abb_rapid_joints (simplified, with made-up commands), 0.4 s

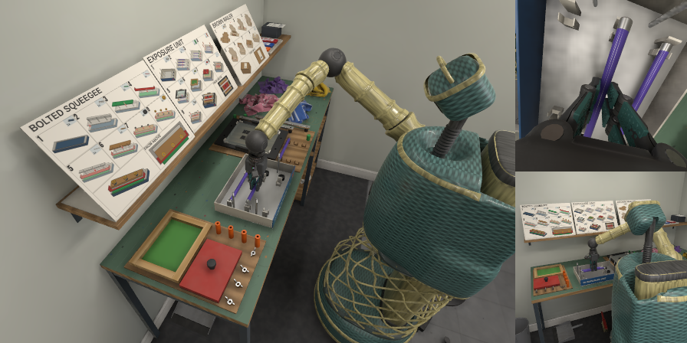R joints 121 7 62 99 -60 -65 -22, 648 171 75, 0 0 -100, 99 16 0, 15. Torso joints 492. Camera 242 929 937, 34 -65 -68, -88 -48 2
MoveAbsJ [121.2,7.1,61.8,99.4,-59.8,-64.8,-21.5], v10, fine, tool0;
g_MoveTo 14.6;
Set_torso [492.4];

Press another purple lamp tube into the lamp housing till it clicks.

MoveAbsJ [120.6,6.6,60.8,99.8,-60.5,-63.4,-20.6], v50, fine, tool0;
g_MoveTo 0.0;
